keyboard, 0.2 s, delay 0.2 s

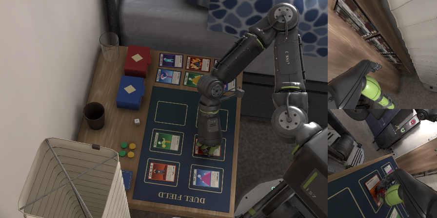R 171 1319 622, -19 98 0, 26 5 -97, 6, tips 15 35 124, 23 52 124, 6 59 125, -10 43 56, -22 42 51. L 34 1121 141, 0 100 0, 80 0 60, 96, tips 15 12 123, 21 -106 124, 4 -106 125, -13 -107 122, -28 -104 102. Camera 1997, 2 87 50, 100 -2 0

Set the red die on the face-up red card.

R> a1 r1 z8 thumb 0 -6 0 index 0 4 0 middle 0 6 0
